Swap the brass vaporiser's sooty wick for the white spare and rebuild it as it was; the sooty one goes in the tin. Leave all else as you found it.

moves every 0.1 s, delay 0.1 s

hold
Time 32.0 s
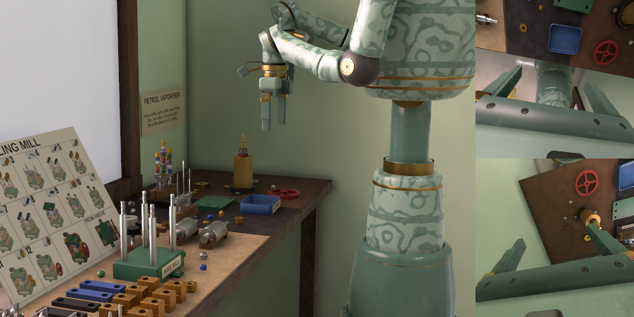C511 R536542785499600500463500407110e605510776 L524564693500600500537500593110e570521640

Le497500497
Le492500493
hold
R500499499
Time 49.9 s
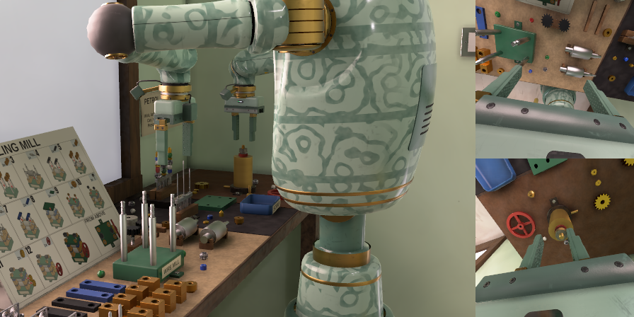C511 R505581756500600500411500546042e576515746 L468571614500600500537500593110e448502546

R499508505
R500507501
hold
hold
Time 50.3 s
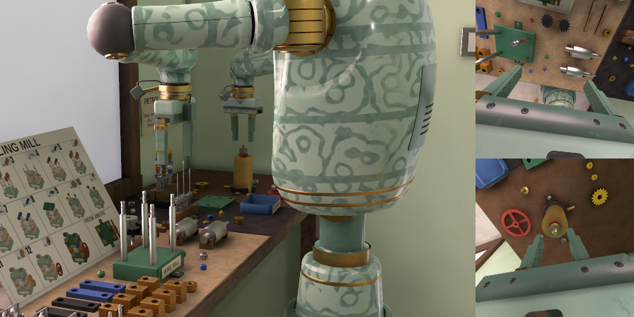C511 R504583760500600500411500547042e574516746 L468571614500600500537500593110e448502546

hold
hold
R501508500
R501517500
R501519500
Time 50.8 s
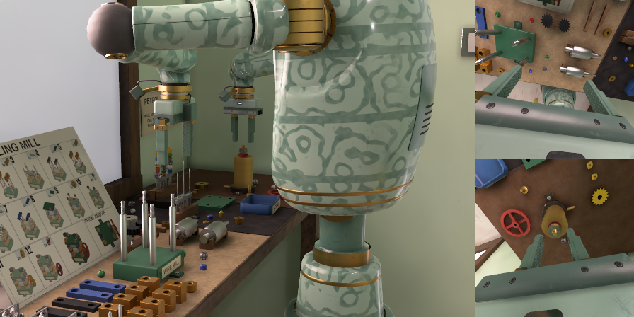C511 R504585760500600500411500546042e574517746 L468571614500600500537500593110e448502546

R500517500
R500510500
hold
hold
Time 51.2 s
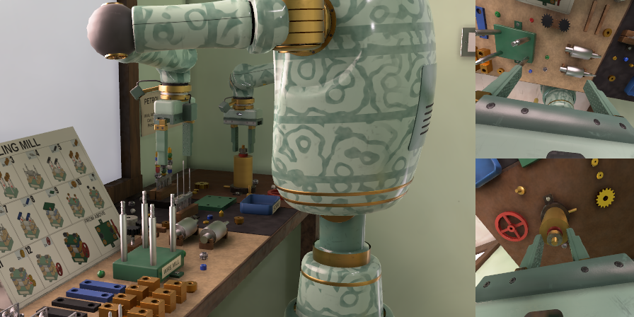C511 R504592760500600500411500546042e573520745 L468571614500600500537500593110e448502546

R501499500500500500460
R501499500500500500460
R501499500500500500475
hold
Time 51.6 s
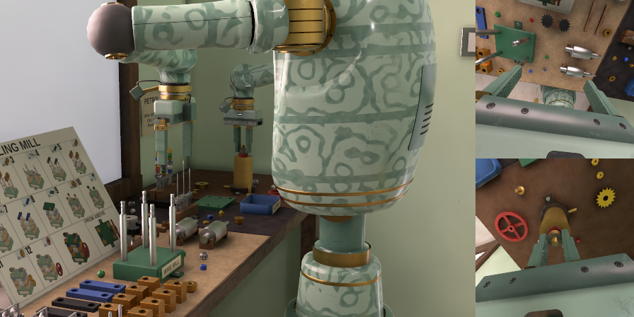C511 R504592760500600500411500547024e573519745 L468571614500600500537500593110e448502546

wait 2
R500499500500478500500
R500499500500456500500
R500499500499447500500
R501499500499447500500
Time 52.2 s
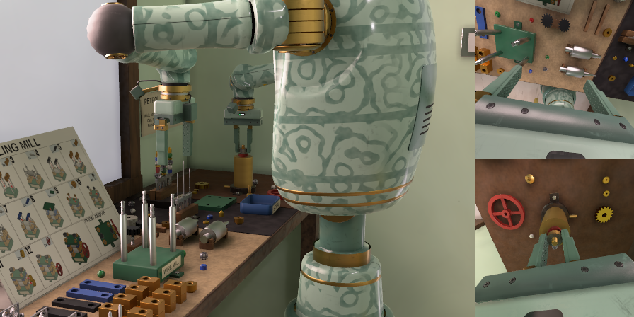C511 R504592760500600500400500506024e573520745 L468571614500600500537500593110e448502546

R501499500500447500500
R500499500500447500500
R500499500499447500500
R500499500499447500500
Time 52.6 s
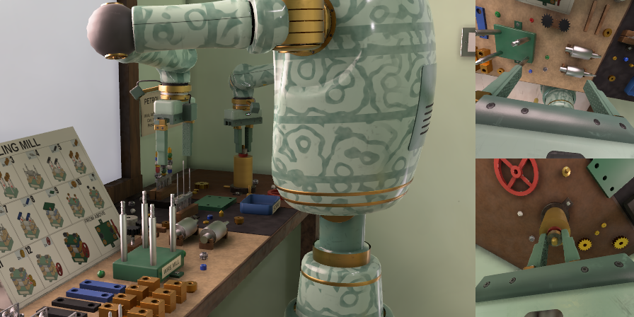C511 R504592760500600500426500433024e574521745 L468571614500600500537500593110e448502546

R500499500499447500500
R500499500499447500500
R500499500499446500500
R500499500499447500500
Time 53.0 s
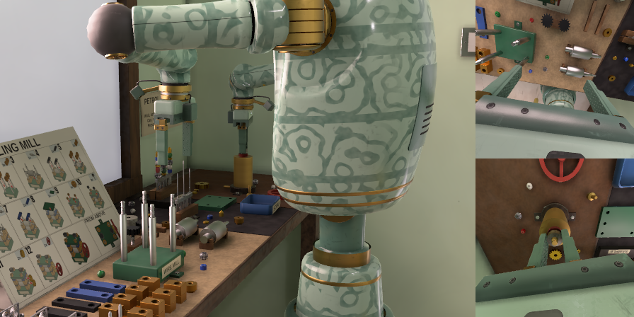C511 R504592760500600500497500400024e573521744 L468571614500600500537500593110e448502546

R500499500499447500500
R500499500499447500500
R500499500499447500500
R500499500499447500500
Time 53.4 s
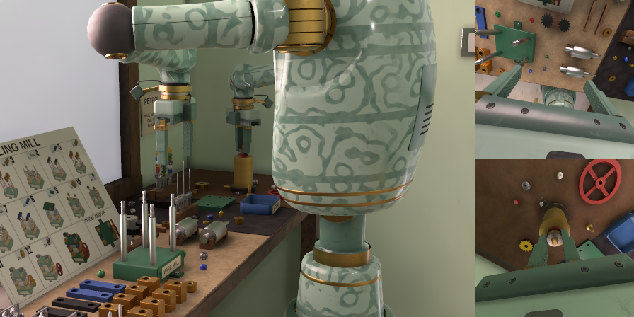C511 R504592760500600501569501428024e574522744 L468571614500600500537500593110e448502546

R501499500499447500500
R501499499499447499500
R500499499499446499500
R500499499499447500500
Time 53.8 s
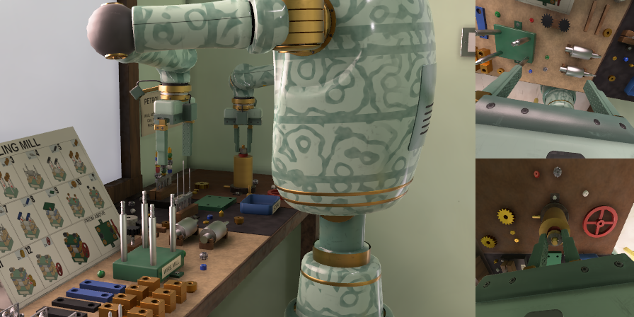C511 R504592760500600500600500500024e574523744 L468571614500600500537500593110e448502546

R501499500500447500500
R501499500500447500500
R501499500499447500500
R501499500499447500500
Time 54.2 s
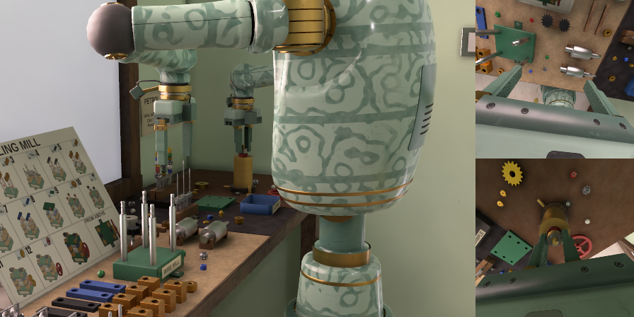C511 R504591760500600500570500572024e574524743 L468571614500600500537500593110e448502546

R501499500499447500500
R501499500499450500510
R501499500499469500509
R500500499499489500500
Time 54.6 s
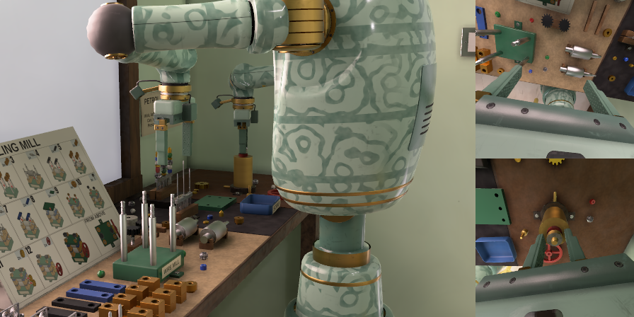C511 R504591760500600500503500600034e574525743 L468571614500600500537500593110e448502546

R500500499
hold
hold
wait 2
R500499500501523500500
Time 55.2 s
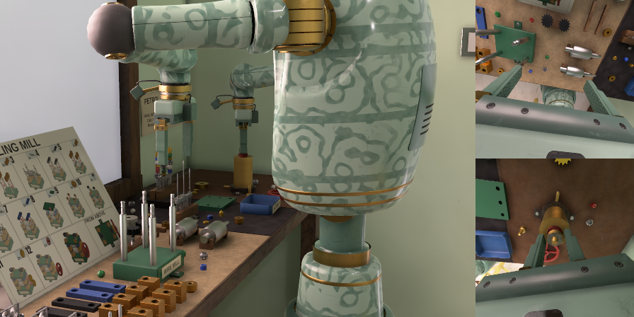C511 R504591760500600500499500600033e574525743 L468571614500600500537500593110e448502546

R500499500501546500500
R500500500501555500500
R500500499500556500500
R500500499500556500500
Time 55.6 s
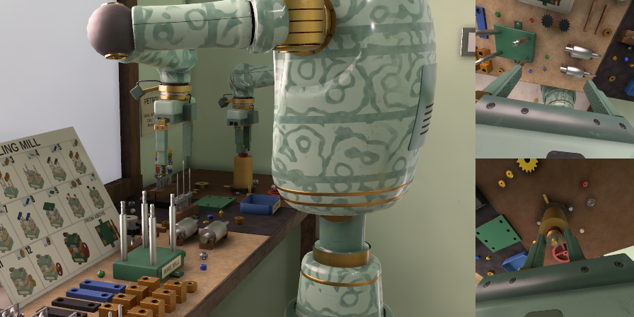C511 R504591760500600500560500580033e574524743 L468571614500600500537500593110e448502546

R501499500501555500500
R501499500501555500500
R500499500501555500500
R500500500500556500500
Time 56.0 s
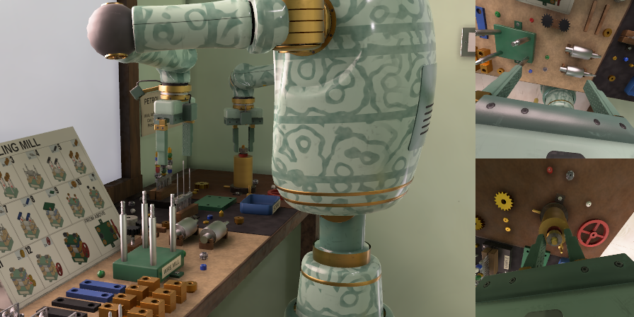C511 R504591760500600500600500509033e574523744 L468571614500600500537500593110e448502546

R500500500500556500500
R500499500501555500500
R501499500501555500500
R501500499500556500500
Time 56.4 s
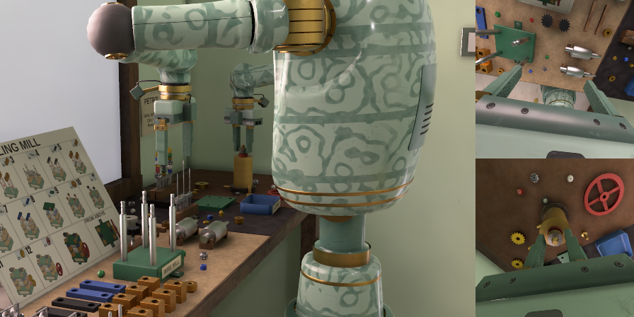C511 R504591760500600501573500432033e574522744 L468571614500600500537500593110e448502546

R500500499500556500500
R500500500500555500500
R500499500500555500500
R500499500501556500500
